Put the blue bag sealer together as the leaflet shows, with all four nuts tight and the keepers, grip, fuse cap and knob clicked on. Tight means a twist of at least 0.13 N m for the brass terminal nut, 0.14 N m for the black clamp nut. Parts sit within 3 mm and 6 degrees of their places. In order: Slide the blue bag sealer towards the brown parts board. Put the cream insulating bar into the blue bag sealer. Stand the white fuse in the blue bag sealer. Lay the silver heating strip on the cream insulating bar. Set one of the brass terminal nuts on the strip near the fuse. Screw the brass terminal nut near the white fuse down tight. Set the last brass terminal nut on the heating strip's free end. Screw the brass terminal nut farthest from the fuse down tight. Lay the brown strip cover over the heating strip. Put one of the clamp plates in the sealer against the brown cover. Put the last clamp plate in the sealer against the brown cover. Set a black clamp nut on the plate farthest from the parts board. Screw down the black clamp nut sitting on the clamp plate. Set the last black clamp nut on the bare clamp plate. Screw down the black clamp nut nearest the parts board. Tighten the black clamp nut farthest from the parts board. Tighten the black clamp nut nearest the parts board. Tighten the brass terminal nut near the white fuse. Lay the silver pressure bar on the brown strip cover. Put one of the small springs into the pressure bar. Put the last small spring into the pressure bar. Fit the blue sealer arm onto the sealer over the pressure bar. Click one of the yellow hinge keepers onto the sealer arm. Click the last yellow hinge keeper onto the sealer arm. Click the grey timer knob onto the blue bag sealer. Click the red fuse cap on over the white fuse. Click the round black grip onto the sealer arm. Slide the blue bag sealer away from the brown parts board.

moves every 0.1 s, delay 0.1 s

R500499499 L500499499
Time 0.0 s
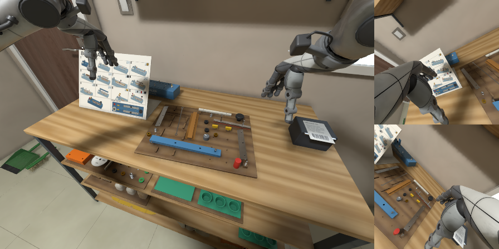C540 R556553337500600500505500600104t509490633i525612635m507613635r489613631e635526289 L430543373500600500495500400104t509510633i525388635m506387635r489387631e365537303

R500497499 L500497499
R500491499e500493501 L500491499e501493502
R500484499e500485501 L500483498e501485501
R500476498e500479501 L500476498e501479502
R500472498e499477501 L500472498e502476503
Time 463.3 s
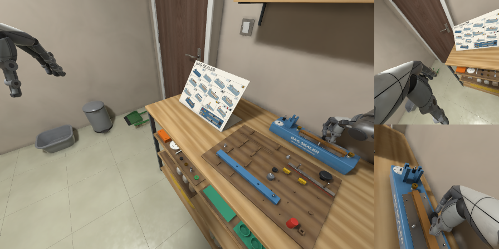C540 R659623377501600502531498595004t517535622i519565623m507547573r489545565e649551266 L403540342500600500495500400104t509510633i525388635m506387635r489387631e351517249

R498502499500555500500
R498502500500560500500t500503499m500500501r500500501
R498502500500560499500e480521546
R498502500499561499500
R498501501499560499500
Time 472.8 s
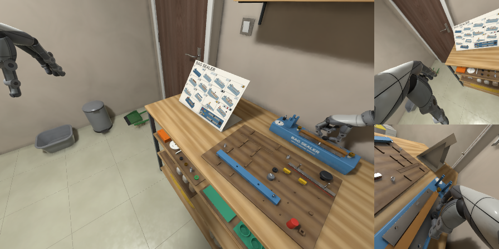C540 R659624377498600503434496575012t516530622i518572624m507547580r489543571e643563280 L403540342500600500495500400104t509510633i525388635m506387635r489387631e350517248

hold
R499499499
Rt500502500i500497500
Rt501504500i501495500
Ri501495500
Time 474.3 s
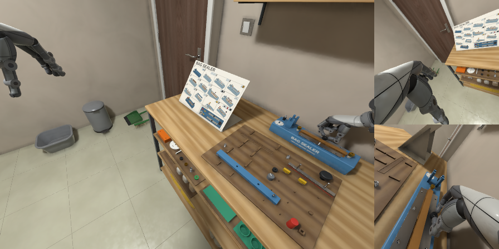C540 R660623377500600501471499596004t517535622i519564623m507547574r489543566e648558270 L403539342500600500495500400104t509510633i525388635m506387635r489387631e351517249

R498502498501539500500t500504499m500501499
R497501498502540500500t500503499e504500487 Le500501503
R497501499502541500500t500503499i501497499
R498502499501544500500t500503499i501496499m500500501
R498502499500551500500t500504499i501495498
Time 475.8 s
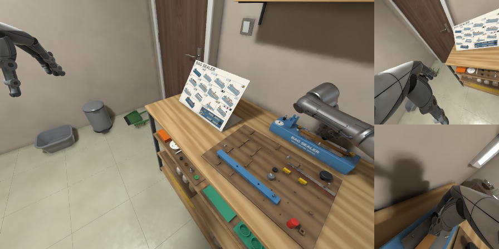C540 R659623376502600499588497452005t517536622i518565623m507549568r489547560e628574300 L403539342500600500495500400104t509510633i525388635m506387635r489387631e351517248

Rt500507497m500500499
Rt500504499i501495498
R499501500500499500500t500501500i500499500m500500501
R499501500500498500500t500499500i500501500m500500501
R499501500500496500500
R499501500500490500500t500498500i500501500e507496492
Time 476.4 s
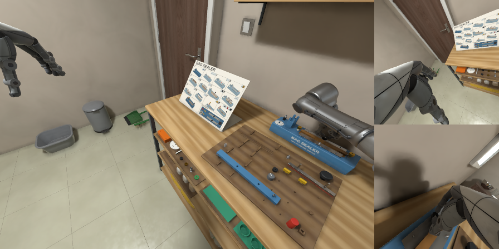C540 R659623377503600498588497452005t517536622i518566624m507549569r489547560e628574301 L403539342500600500495500400104t509510633i525388635m506387635r489387631e351517249

R500500499500477500500t500498500i500501500
R501500498500462501500t499496500i499503500
R501500498500451501500t500497500
R501499498501444501500i500502500e533482449
R500498498501442501500i500502500m500499505r500498504
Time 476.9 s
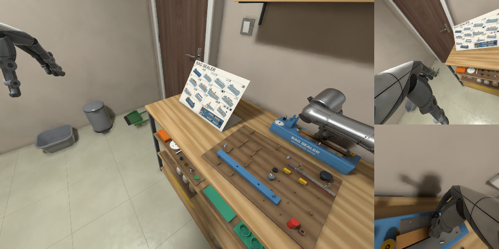C540 R659624377503600499599497511012t517531622i518570624m507549569r489547560e642568282 L403539342500600500495500400104t509510633i525388635m506387635r489387631e351517248

R500498498501441501500t500499500i500501500m500500506r500499505
R500498499501441501500m500500506r500499506
R501498499502444501500m500499506r500499506
R501498500502451502500m500499505e506478483
R501497500502458502500t500500501r500499504
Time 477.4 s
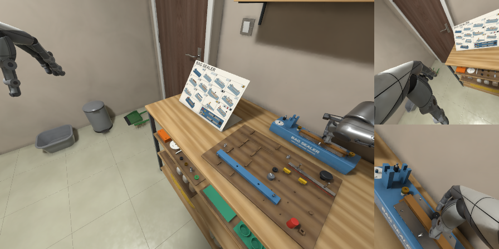C540 R659624377503600501550498586013t516531622i518571624m507548576r489545567e649560266 L403539342500600500495500400104t509510633i525388635m506387635r489387631e351517249

R502497500501461501500r500499502
R502498500501462501500m500500501
R501497500501464501500
R499497500501476501500
R498497500
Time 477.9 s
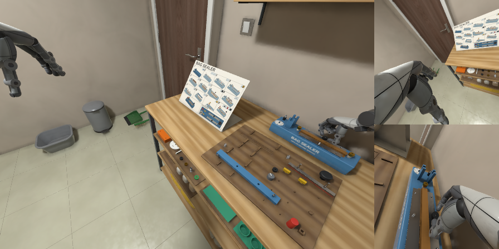C540 R660624377500600502482498598012t516530623i518571624m507547580r489544571e649556267 L403539342500600500495500400104t509510633i525388635m506387635r489387631e351517249

hold
hold
Rt500502500i500499500
Rt501506500i500495500
hold
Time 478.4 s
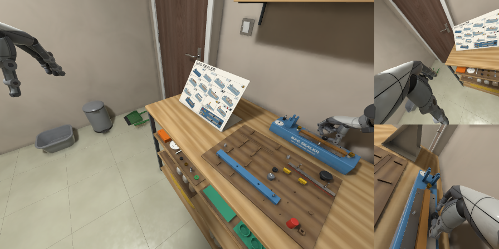C540 R659624377499600503474497596011t517532623i518571624m507547580r489543571e648557269 L403539342500600500495500400104t509510633i525388635m506387635r489387631e351517249

Rt500501500i500495500
Ri501495500
Ri501495500
Rt500504499i500498499
Rt501508498i500497498m500500498r500500498
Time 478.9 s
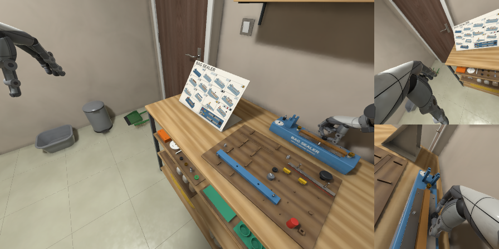C540 R659624377499600503474497596007t517533623i519564624m507547580r489543571e648557269 L403539342500600500495500400104t509510633i525388635m506387635r489387631e351517249

R500499499500501500500m500500497r500500497
R500500499500513500500i501496498m500500496r500500497
R500500499500528499500m500500497r500500497
R499501498500536500500m500500497r500501498
R498501499501538500500r500501498
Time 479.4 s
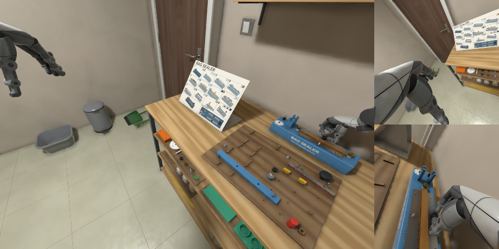C540 R660624377500600502492498600004t517535623i519564623m507547576r489544567e649554266 L403539342500600500495500400104t509510633i525388635m506387635r489387631e351517249

R498501499501539500500
R497501499500543500500
R497501500500551500500
R498501500500558499500
R498501500500560499500
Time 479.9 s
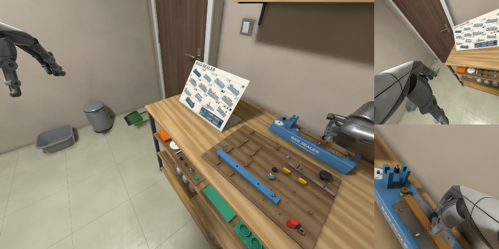C540 R659623377501600502564498577004t517535623i519565623m507547574r489545566e649558268 L403539342500600500495500400104t509510633i525388635m506387635r489387631e350517249

R498501501500560499500
R498501501499560499500e467522558
R498501501498557499500
R498501500498552499500
R498501499499537499500t501507498i501495498m500500499r500500499
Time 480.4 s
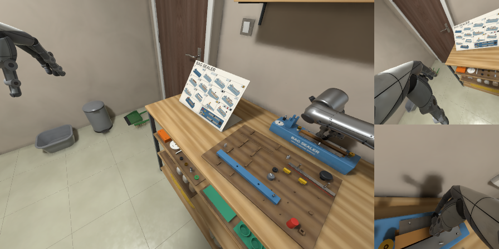C540 R659623377502600500597498474004t517536622i519565623m507547574r489545566e632571296 L403540342500600500495500400104t509510633i525388635m506387635r489387631e351517248

R498501498499517499500t501507498i501493497m500501498r500501498
R499501497499505499500t501507498i501491497m500501497
Rt501508497i501490496r500501498
Rm500500498
Rt500504499i500495498m500500499
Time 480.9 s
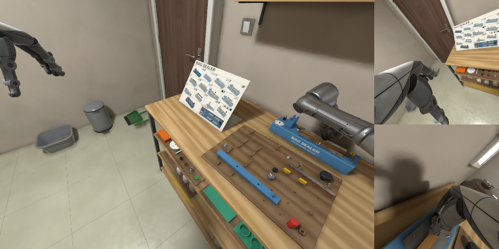C540 R659623377503600499588497452005t517536622i519566624m507548571r489546563e628572301 L403539342500600500495500400104t509510633i525388635m506387635r489387631e351517248

Rt500500501i500501500m500500501r500500501
R498500498500499500500t500499500
R499500498500498500500i500501500
R500500499500488500500t500498500i500501500
R500500499500474500500t500498500i500502500e520492476
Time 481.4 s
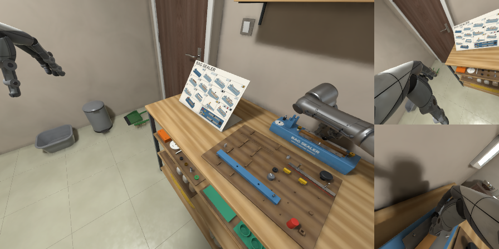C540 R659624377503600498591497458007t517535622i519567624m507548571r489546564e630572299 L403539342500600500495500400104t509510633i525388635m506387635r489387631e351517248

R501500498500459500500t499496500i499505500
R501499497500449501500
R501499497500447501500i500502500m500499502r500499502
R500498498501451501500m500499505r500498505
R500498499501465501500t500499500i500499500m500500506r500499505
